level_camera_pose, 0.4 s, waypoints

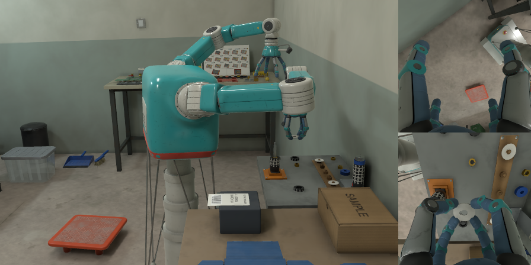R 327 441 1455, 0 100 0, 65 0 -76, 30, tips 0 -22 123, 21 0 123, 0 21 123, -22 0 123. L 323 288 1962, 0 100 0, 19 0 -98, 126, tips 0 73 123, 73 0 123, 0 -73 123, -73 0 123. Base. Camera 583, -1 28 96, 100 4 0
R582610614500600500565500424030t500500500i500500500m500500500r500500500 L581572740500600500519500402126t500500500i500500500m500500500r500500500 B500500500

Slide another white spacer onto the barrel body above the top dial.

R564609610499600499568500427015t500502499i496500498m500496498r504500498
